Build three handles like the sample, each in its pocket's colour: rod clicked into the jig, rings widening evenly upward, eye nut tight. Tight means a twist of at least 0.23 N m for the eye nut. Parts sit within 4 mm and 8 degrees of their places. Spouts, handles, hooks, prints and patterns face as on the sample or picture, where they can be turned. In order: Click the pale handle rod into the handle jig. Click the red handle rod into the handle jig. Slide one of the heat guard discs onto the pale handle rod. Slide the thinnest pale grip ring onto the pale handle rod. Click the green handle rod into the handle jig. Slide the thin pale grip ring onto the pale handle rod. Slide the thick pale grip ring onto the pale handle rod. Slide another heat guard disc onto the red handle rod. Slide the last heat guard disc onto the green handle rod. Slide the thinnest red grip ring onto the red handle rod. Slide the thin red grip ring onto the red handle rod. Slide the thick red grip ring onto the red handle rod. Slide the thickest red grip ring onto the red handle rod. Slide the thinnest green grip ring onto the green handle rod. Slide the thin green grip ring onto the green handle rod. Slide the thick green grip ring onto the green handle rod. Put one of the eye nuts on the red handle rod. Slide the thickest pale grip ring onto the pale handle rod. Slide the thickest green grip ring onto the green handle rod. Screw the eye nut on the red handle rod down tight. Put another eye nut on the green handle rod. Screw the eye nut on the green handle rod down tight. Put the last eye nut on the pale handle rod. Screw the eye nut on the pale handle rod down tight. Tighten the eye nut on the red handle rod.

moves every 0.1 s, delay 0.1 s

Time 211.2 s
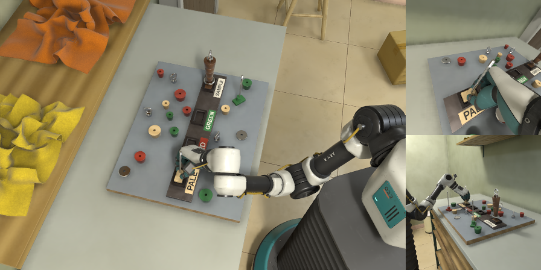C559 R487773378465591480450500587003t515534624i515562625m507543568r490540560l479540555e582776373

R500509499m500500497r500501497l500500498
R499509499
R500507499i509458474m500501498l500501499
R500508500r499501499l500501499
hold
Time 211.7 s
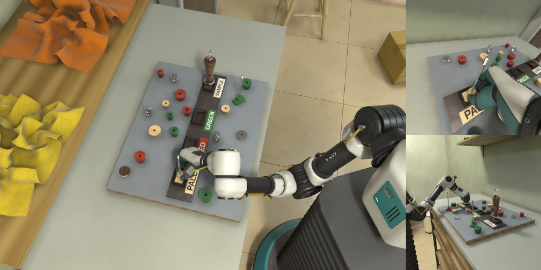C559 R487776378464591480450500587004t515534624i516562625m507544564r490541557l479540552e584777374

hold
Ri509459475m500501499r500501499l500501499
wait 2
R499509499
R499510499
R499511499
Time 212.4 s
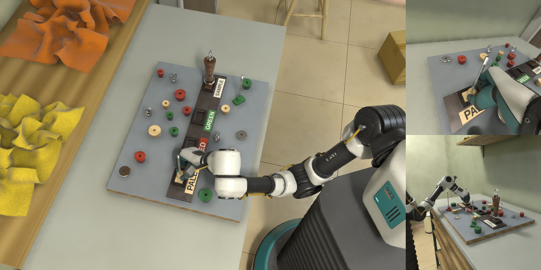C559 R487776378463591480450499587004t516534624i515561625m507546563r490542556l478542551e584777374

R499512499
hold
hold
hold
R499502500t504535483i507465482r500501499
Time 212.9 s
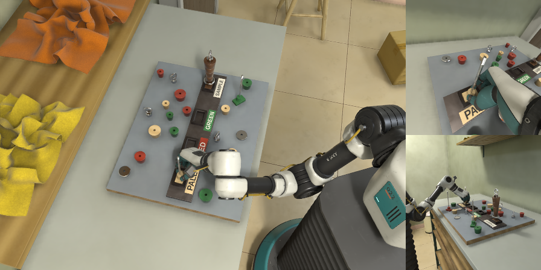C559 R487776378463591480450499587005t516533624i516561625m507546563r490542556l478542551e584777374

R500493500t503528488i505472488
R500490500t502521492i504479492m500500499
R501488500t501517494i502484494
R502486499t502515496i501487496
R502485499t502513496i501489496
